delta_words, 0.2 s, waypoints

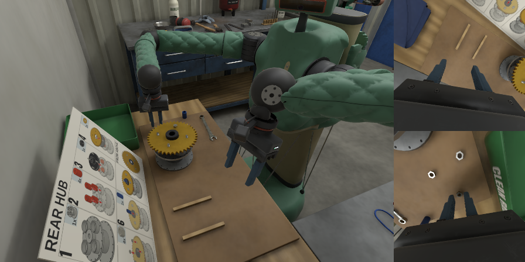R -174 573 755, 0 100 0, -99 0 -13, 22. L 98 426 365, -25 95 -19, -60 0 80, 60. Camera 616, -1 63 77, 100 1 0

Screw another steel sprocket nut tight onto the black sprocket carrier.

R down 14 tipaway 0 L right 0
